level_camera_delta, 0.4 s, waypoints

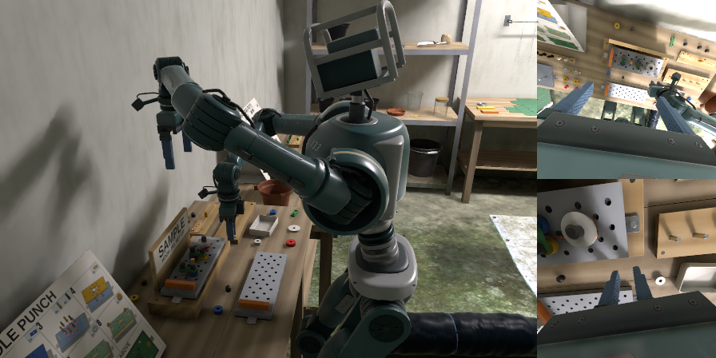R -132 699 1171, 1 100 0, 6 0 100, 24. L -232 373 1010, 0 100 0, 18 0 98, 110. Base. Camera 781, -1 40 92, 100 2 0

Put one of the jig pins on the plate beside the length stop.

R474510598500494500500 L500500500500500500500
